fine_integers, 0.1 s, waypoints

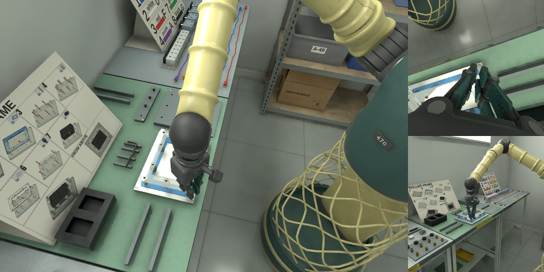R 724 -84 926, -1 0 -100, 93 37 -1, 8. Base. Camera 843 234 1568, -26 -57 -77, -94 34 6
72360,-8447,92605,-17572,-25891,41,823,0,0,0

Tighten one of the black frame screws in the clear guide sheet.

72372,-8468,92571,-17733,-25795,17,3,29,7,-1
